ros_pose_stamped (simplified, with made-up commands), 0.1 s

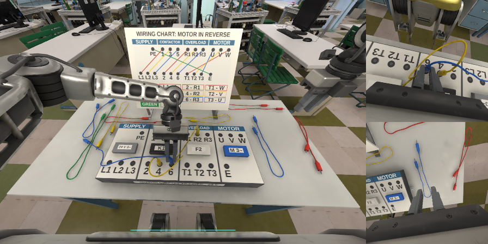R 411 -398 216, 0 0 -100, 1 -100 0, 21. L 292 40 93, -63 2 -78, 3 100 0, 12. Base. Head 0 50. Camera 117 0 494, 64 0 -77, 0 -100 0
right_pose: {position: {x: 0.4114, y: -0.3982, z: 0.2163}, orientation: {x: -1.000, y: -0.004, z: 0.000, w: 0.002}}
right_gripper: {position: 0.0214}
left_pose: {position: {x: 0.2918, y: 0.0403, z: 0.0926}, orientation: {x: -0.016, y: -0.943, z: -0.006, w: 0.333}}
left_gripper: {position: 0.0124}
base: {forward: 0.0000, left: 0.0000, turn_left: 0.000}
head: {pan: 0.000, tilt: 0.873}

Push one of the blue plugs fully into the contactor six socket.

right_pose: {position: {x: 0.4115, y: -0.3982, z: 0.2163}, orientation: {x: -1.000, y: -0.004, z: 0.000, w: 0.002}}
left_pose: {position: {x: 0.2917, y: 0.0403, z: 0.0875}, orientation: {x: -0.016, y: -0.943, z: -0.006, w: 0.333}}
left_gripper: {position: 0.0003}
head: {pan: -0.003, tilt: 0.872}
